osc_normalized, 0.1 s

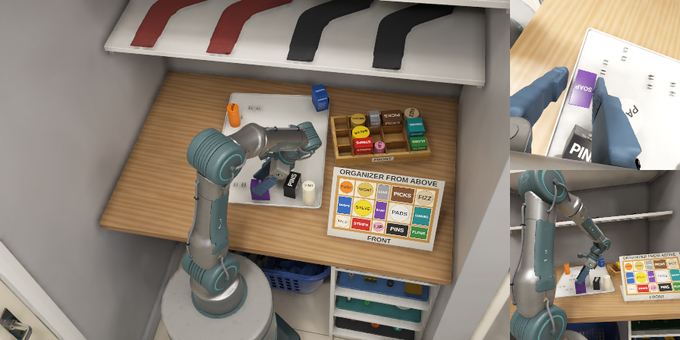R 368 -40 80, -11 59 -80, 98 18 0, 43. Base. Camera -626 -467 1526, 56 25 -79, 29 -95 -9

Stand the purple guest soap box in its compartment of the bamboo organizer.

[0.000, 0.000, 0.000, 0.000, 0.000, 0.000, 0.37, 0.000, 0.000, 0.000]
